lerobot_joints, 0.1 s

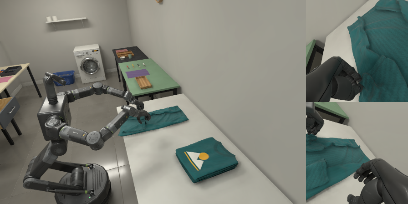R joints 86 40 -66 77 75 -58 5, 668 -190 962, 15 9 -99, 85 49 17, 40, tips 15 20 124, 21 74 125, 4 75 125, -13 75 121, -28 76 109. L joints 96 19 -104 57 67 -54 56, 714 139 843, 0 0 -100, -100 -9 0, 0, tips 14 -41 124, 22 -53 126, 5 -45 124, -12 -47 122, -28 -49 109. Torso joints 225. Base. Camera 447 -1376 1817, 22 84 -50, 95 -29 -7
{"right_j1.pos": 86.1, "right_j2.pos": 39.8, "right_j3.pos": -66.1, "right_j4.pos": 77.1, "right_j5.pos": 75.0, "right_j6.pos": -58.2, "right_j7.pos": 4.5, "right_grip.pos": 41, "right_thumb_x.pos": 15.4, "right_thumb_y.pos": 19.6, "right_thumb_z.pos": 124.3, "right_index_x.pos": 21.2, "right_index_y.pos": 73.9, "right_index_z.pos": 125.2, "right_middle_x.pos": 4.1, "right_middle_y.pos": 74.5, "right_middle_z.pos": 125.1, "right_ring_x.pos": -12.6, "right_ring_y.pos": 75.0, "right_ring_z.pos": 121.4, "right_little_x.pos": -27.8, "right_little_y.pos": 76.5, "right_little_z.pos": 108.9, "left_j1.pos": 96.1, "left_j2.pos": 18.6, "left_j3.pos": -103.6, "left_j4.pos": 56.8, "left_j5.pos": 67.0, "left_j6.pos": -53.7, "left_j7.pos": 55.5, "left_grip.pos": 0, "left_thumb_x.pos": 14.5, "left_thumb_y.pos": -41.0, "left_thumb_z.pos": 123.8, "left_index_x.pos": 21.9, "left_index_y.pos": -53.0, "left_index_z.pos": 126.1, "left_middle_x.pos": 4.6, "left_middle_y.pos": -44.7, "left_middle_z.pos": 124.0, "left_ring_x.pos": -12.5, "left_ring_y.pos": -47.2, "left_ring_z.pos": 121.9, "left_little_x.pos": -28.0, "left_little_y.pos": -49.0, "left_little_z.pos": 109.4, "t1.pos": 225.3, "forward.pos": 0.0, "left.pos": 0.0, "turn_left.pos": 0.0}

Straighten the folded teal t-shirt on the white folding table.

{"right_j1.pos": 86.1, "right_j2.pos": 39.8, "right_j3.pos": -66.1, "right_j4.pos": 77.0, "right_j5.pos": 75.0, "right_j6.pos": -58.2, "right_j7.pos": 4.5, "right_grip.pos": 41, "right_thumb_x.pos": 15.3, "right_thumb_y.pos": 19.7, "right_thumb_z.pos": 124.3, "right_index_x.pos": 21.2, "right_index_y.pos": 73.8, "right_index_z.pos": 125.3, "right_middle_x.pos": 3.9, "right_middle_y.pos": 75.0, "right_middle_z.pos": 124.8, "right_ring_x.pos": -12.3, "right_ring_y.pos": 75.3, "right_ring_z.pos": 122.2, "right_little_x.pos": -27.5, "right_little_y.pos": 76.7, "right_little_z.pos": 109.7, "left_j1.pos": 95.3, "left_j2.pos": 17.5, "left_j3.pos": -102.8, "left_j4.pos": 56.1, "left_j5.pos": 67.9, "left_j6.pos": -51.9, "left_j7.pos": 51.2, "left_grip.pos": 0, "left_thumb_x.pos": 16.8, "left_thumb_y.pos": -57.3, "left_thumb_z.pos": 117.3, "left_index_x.pos": 20.3, "left_index_y.pos": -41.7, "left_index_z.pos": 121.6, "left_middle_x.pos": 4.8, "left_middle_y.pos": -42.0, "left_middle_z.pos": 122.5, "left_ring_x.pos": -12.5, "left_ring_y.pos": -47.1, "left_ring_z.pos": 121.9, "left_little_x.pos": -27.9, "left_little_y.pos": -49.0, "left_little_z.pos": 109.4, "t1.pos": 225.2, "forward.pos": -0.1, "left.pos": 0.0, "turn_left.pos": 0.0}
